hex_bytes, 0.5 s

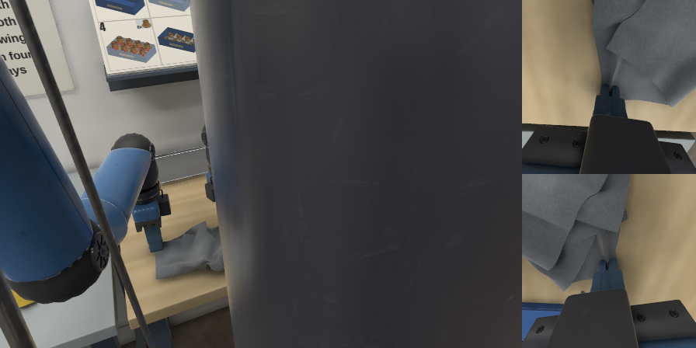R -100 486 689, 0 100 1, -63 -1 78, 3. L -258 486 610, 0 100 1, 27 1 -96, 3. Base. Camera 500, -2 47 88, 100 5 0

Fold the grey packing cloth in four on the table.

7FA806619800800800FFF7F7801618800800800FFF800800800
